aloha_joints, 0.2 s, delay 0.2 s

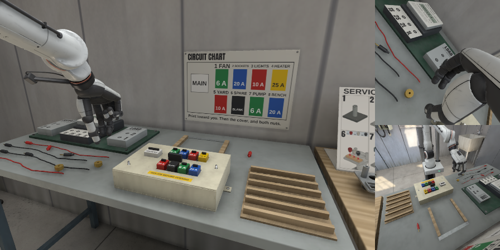R joints -17 -7 117 -5 38 -26, 558 174 949, 4 -8 -100, 89 46 0, 50, tips 21 31 177, 33 103 178, 9 101 178, -14 57 93, -30 56 85. Torso joints 372. Base. Camera 108 -402 1189, 84 46 -30, 47 -88 -1
[-0.288, -0.118, 2.046, -0.081, 0.659, -0.446, 0.36, 0.021, 0.031, 0.177, 0.033, 0.103, 0.178, 0.009, 0.101, 0.178, -0.014, 0.057, 0.093, -0.030, 0.056, 0.085, 0.372, 0.000, 0.000, 0.000]

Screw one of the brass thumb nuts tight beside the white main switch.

[-0.311, -0.042, 2.117, 0.158, 0.510, -0.567, 0.33, 0.021, 0.034, 0.176, 0.033, 0.100, 0.178, 0.009, 0.099, 0.177, -0.014, 0.057, 0.093, -0.030, 0.056, 0.084, 0.372, 0.000, 0.000, 0.000]
